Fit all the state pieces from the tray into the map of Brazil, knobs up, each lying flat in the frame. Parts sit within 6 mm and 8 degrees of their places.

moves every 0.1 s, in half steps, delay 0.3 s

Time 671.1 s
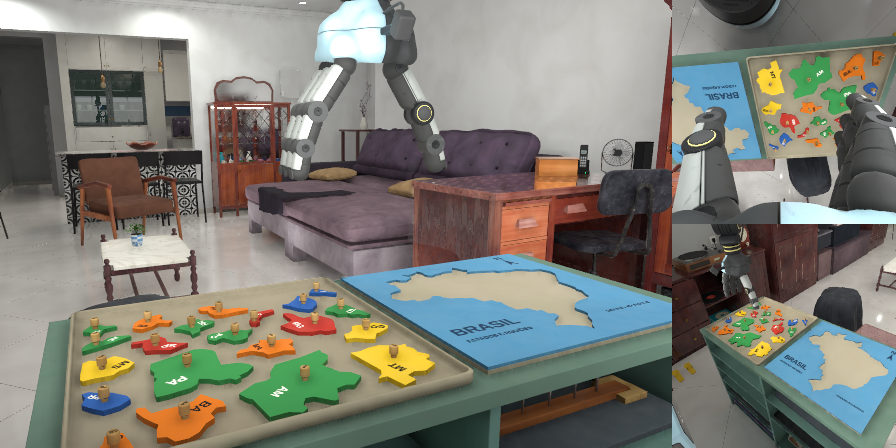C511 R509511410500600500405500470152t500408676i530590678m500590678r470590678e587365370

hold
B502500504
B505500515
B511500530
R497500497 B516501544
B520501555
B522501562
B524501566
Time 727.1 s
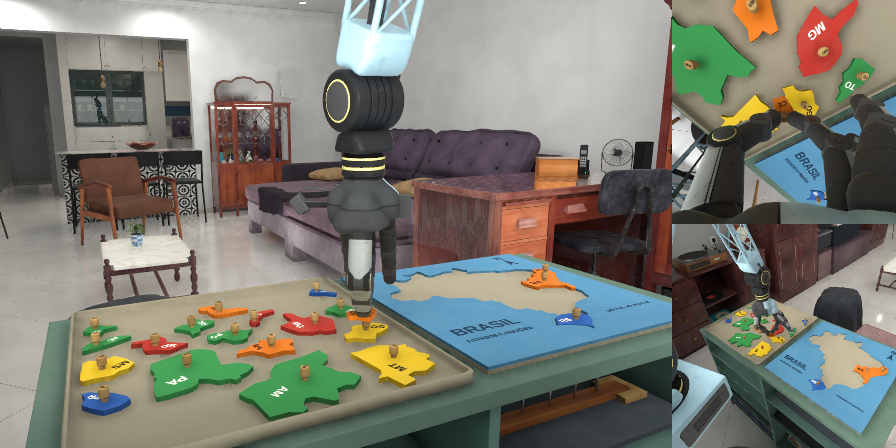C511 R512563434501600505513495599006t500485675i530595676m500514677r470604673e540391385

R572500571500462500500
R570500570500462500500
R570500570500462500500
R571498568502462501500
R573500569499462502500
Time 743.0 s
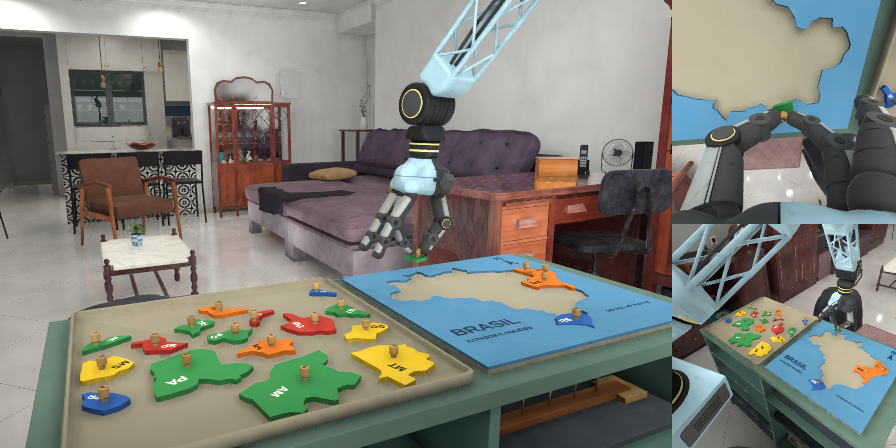C511 R545562512495600497408494461006t500484675i530599675m500513677r470603673e601419442

R559514527500466500500
R542512519500472500500
R526510512501480498500
R511506505503490499500
hold
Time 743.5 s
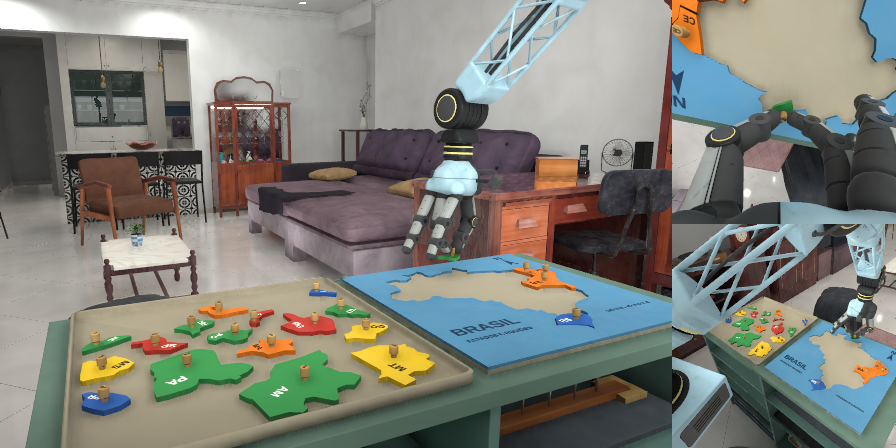C511 R564565521496600495426494433006t500484675i530599675m500513677r470603673e614425445

R500498500500500500500
hold
hold
R500514500499496502500
R500528500
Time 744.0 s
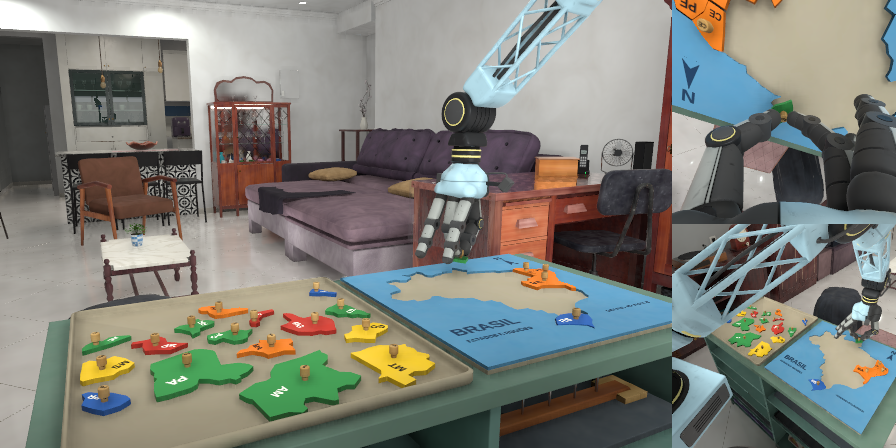C511 R566566522497600496431495428006t500484675i530599675m500513677r470603673e615426446

R500532500
R499524497500498500500
R501514498
R502506501500498500500
R501504503500498500500
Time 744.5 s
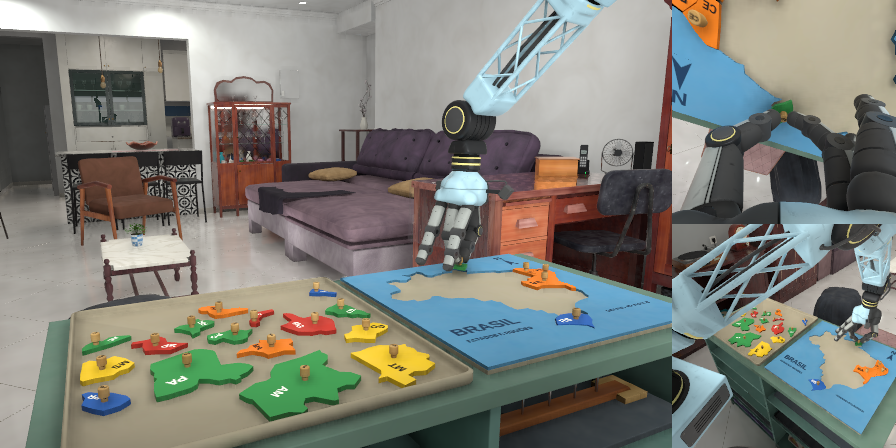C511 R566571522496600495432493427006t500484675i530599675m500513677r470603673e615430447

R501504503500498500500
R501504503500498500500
hold
hold
R500502500
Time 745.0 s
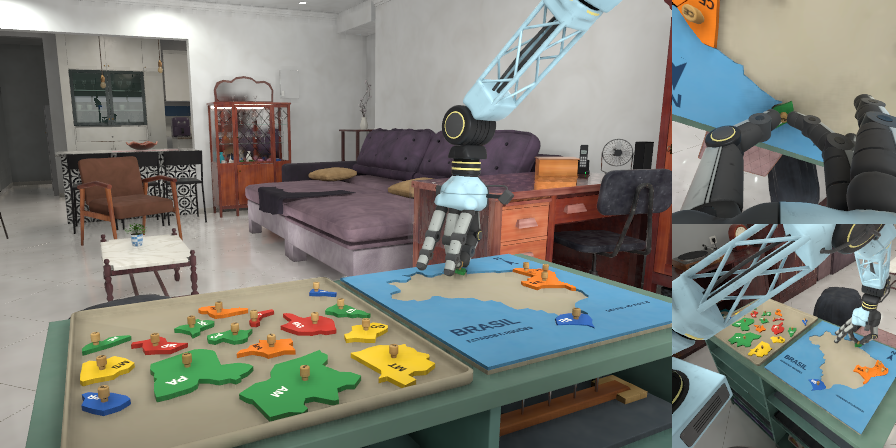C511 R566572522496600495434493425006t500484675i530599675m500513677r470603673e616431448

hold
R504502499
R505502497
R503502499
R500504500
R497504501
R497502501
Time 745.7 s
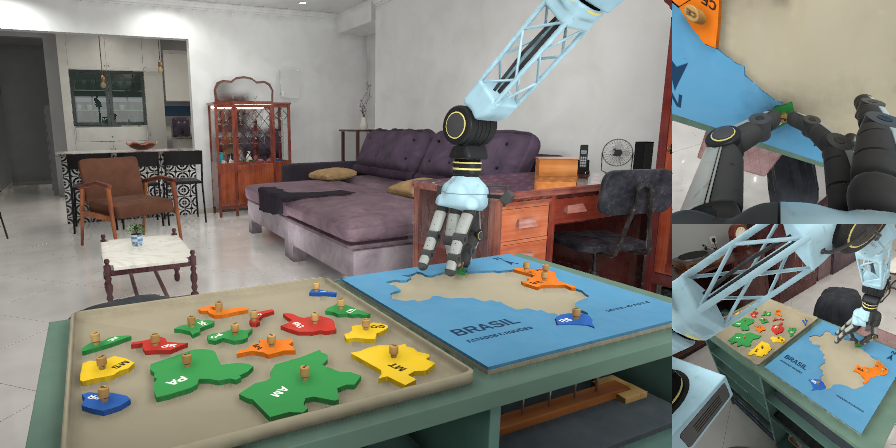C511 R567573522496600495434493425006t500484675i530599675m500513677r470603673e616431448

hold
hold
R498498499
R498492499
R498486499
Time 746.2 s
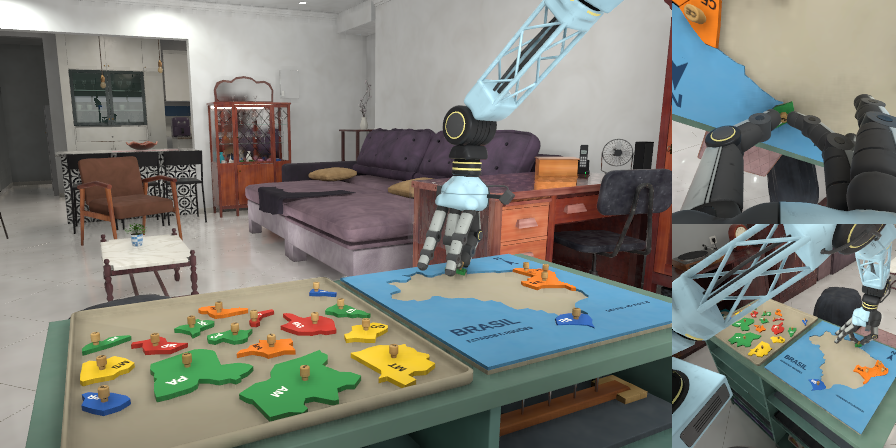C511 R566573522496600495434493425006t500484675i530599675m500513677r470603673e616431448

R500484500
hold
R500496500
hold
hold
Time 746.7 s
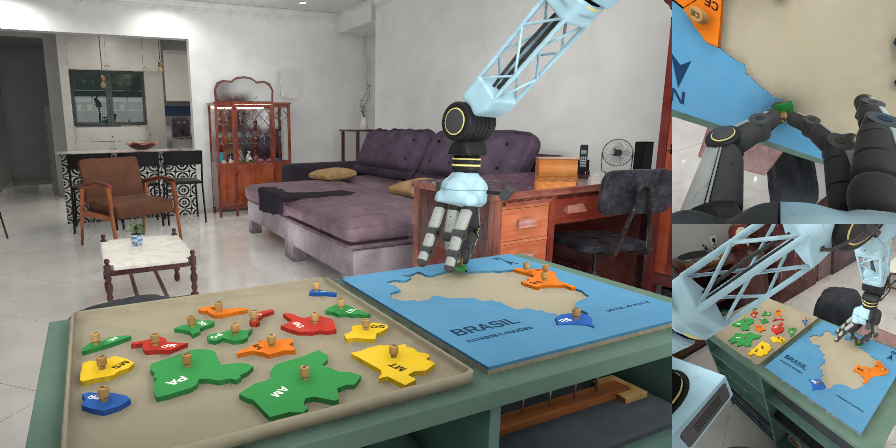C511 R566570522496600495434494425006t500484675i530599675m500513677r470603673e616429447

R498502499496502492500t500510496m500486495
R496506499493504487500
R494512498495502490500
R499514497
R504510501501500498500
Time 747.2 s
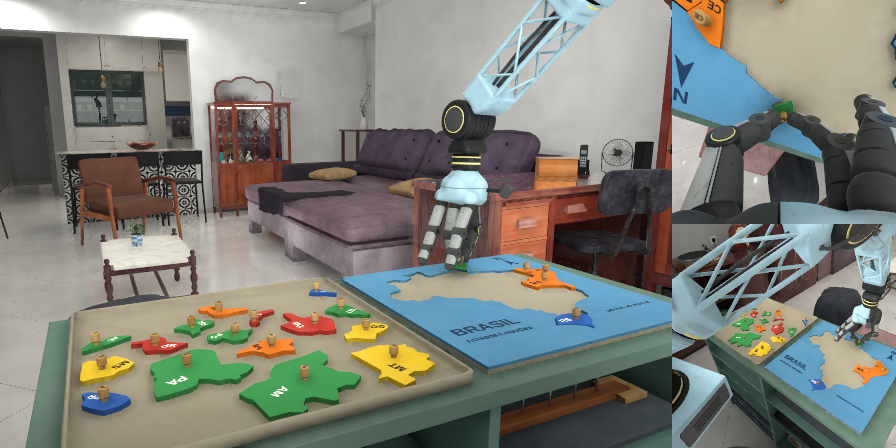C511 R566570522498600494434494425006t500484675i530599675m500513677r470603673e614430448

R501508503
R501506503500498500500
R503506503500496500500
hold
hold
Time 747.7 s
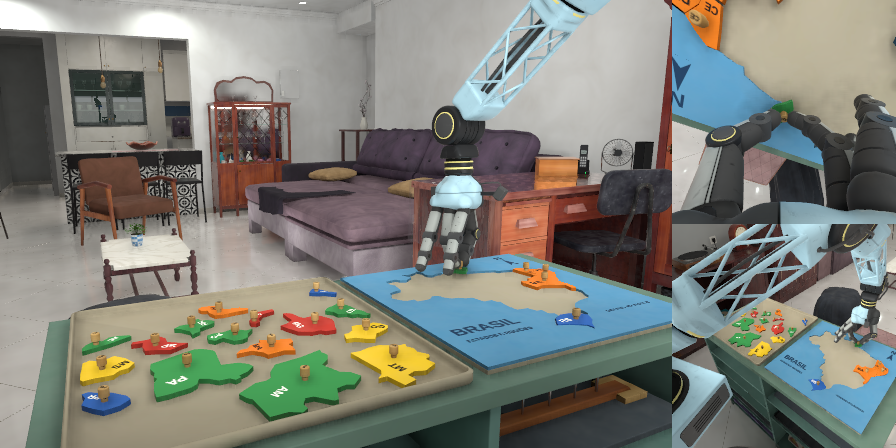C511 R566572522502600492433496426006t500484675i530599675m500514677r470603673e610432449

R502504501
R500502500
R497502501
R497502503
R499504502
R503504499
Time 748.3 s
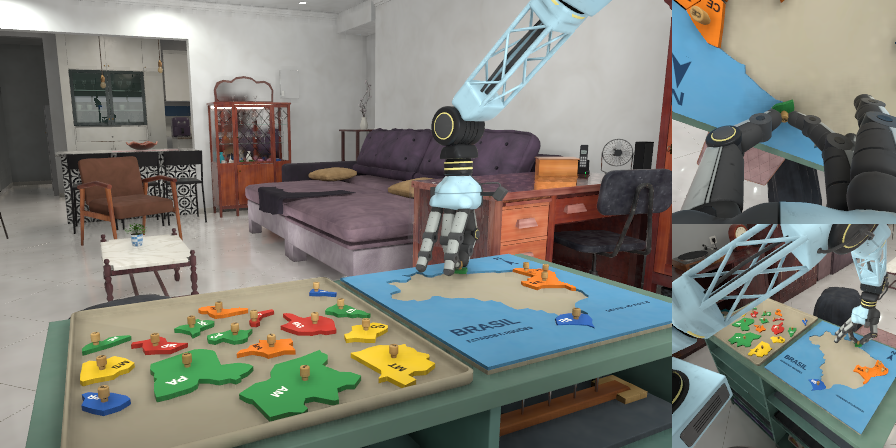C511 R566572522503600492434495425006t500485674i530599675m500514677r470603673e610433449

hold
R503502499
hold
hold
hold
